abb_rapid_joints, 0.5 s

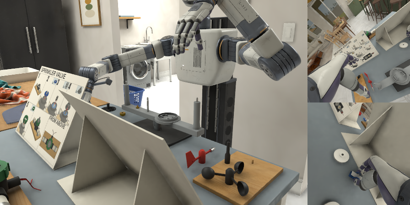R joints 72 33 -76 77 -110 54 -172, 680 -125 24, 0 0 -100, 81 58 0, 7, tips 15 31 124, 15 63 125, 6 44 74, -10 41 66, -21 39 59. L joints 84 52 -34 110 71 -115 41, 502 291 347, 0 0 -100, -100 0 0, 96, tips 15 12 123, 21 -106 124, 4 -106 125, -13 -107 122, -28 -104 102. Torso joints 605. Camera 1124 820 417, -63 -72 -29, -74 67 -3
T_ROB_R: MoveAbsJ [72.5,33.4,-76.0,77.0,-109.9,54.0,-172.2], vmax, fine, tool0;
T_ROB_R: g_MoveTo 7.1;
T_ROB_R: Set_thumb [15.2,31.0,124.1];
T_ROB_R: Set_index [15.3,62.6,125.1];
T_ROB_R: Set_middle [6.1,43.8,73.8];
T_ROB_R: Set_ring [-9.7,40.5,65.6];
T_ROB_R: Set_little [-21.3,39.3,59.2];
T_ROB_L: MoveAbsJ [83.9,51.7,-34.4,109.9,70.9,-115.2,41.2], vmax, fine, tool0;
T_ROB_L: g_MoveTo 96.0;
T_ROB_L: Set_thumb [15.0,12.0,123.1];
T_ROB_L: Set_index [21.1,-105.7,124.2];
T_ROB_L: Set_middle [4.0,-106.2,125.3];
T_ROB_L: Set_ring [-12.6,-106.9,121.5];
T_ROB_L: Set_little [-28.2,-104.4,102.2];
Set_torso [605.0];

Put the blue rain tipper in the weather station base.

T_ROB_R: MoveAbsJ [74.0,33.5,-76.0,79.5,-111.3,56.1,-167.9], vmax, fine, tool0;
T_ROB_R: g_MoveTo 0.0;
T_ROB_R: Set_thumb [16.2,45.7,119.5];
T_ROB_R: Set_index [17.2,48.1,120.4];
T_ROB_R: Set_middle [6.2,44.0,67.9];
T_ROB_R: Set_ring [-9.6,40.5,59.9];
T_ROB_R: Set_little [-20.5,39.9,54.4];
T_ROB_L: MoveAbsJ [83.8,51.8,-34.4,109.9,70.9,-115.2,41.2], vmax, fine, tool0;
